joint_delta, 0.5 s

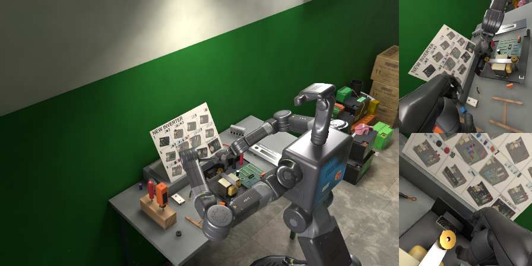R joints 73 12 -93 96 34 -82 89, 476 48 81, 1 1 -100, 100 2 1, 31, tips 15 21 124, 14 91 126, 6 43 74, -10 40 66, -21 39 60. L joints 127 90 -115 118 107 -65 -18, 369 342 272, -1 0 -100, -70 71 0, 27, tips 16 -18 107, 16 -76 107, 6 -43 74, -10 -40 66, -21 -39 60. Torso joints 365. Base. Camera -527 1189 1375, 58 -57 -57, -70 -71 -1

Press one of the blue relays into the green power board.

R492506496550495467525487t500500500i505452490m500500500l500500500 L503508503509498495503500i501499500m500500499r500500500l500500500 B500500500
